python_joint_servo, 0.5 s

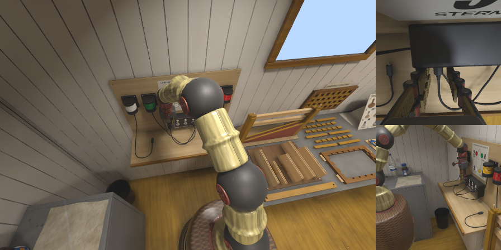R joints -16 28 22 80 -2 47 18, 674 175 111, 5 -2 -100, -1 -100 2, 32. Torso joints 320. Camera 55 179 876, 62 -13 -77, -19 -98 0
arm.servo_j([-0.276, 0.496, 0.385, 1.394, -0.040, 0.815, 0.316])
arm.gripper.move(0.032)
torso.move(0.320)

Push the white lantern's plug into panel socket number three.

arm.servo_j([-0.357, 0.413, 0.382, 1.450, -0.026, 0.859, 0.433])
arm.gripper.move(0.051)
